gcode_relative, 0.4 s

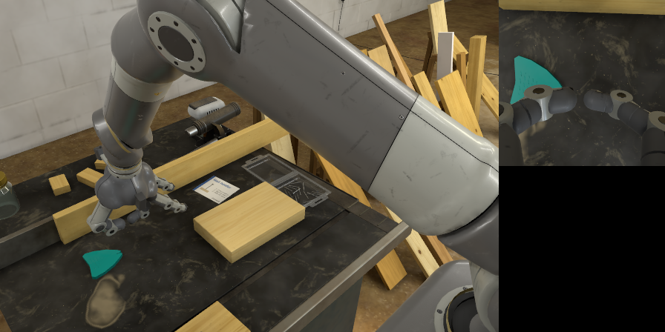R 731 120 66, 29 0 -96, -2 -100 0, 6, tips 0 -18 158, 30 125 156, 0 12 160, -30 119 162. Camera 33 389 676, 62 -55 -56, -67 -74 -1

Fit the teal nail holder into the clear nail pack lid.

G91 G1 X-6.3 Y45.7 Z-17.9 A0.1 B0.1 C-5.7 S73.4
M100 (thumb) 0.0 -25.4 17.4
M100 (middle) 0.0 25.7 18.1
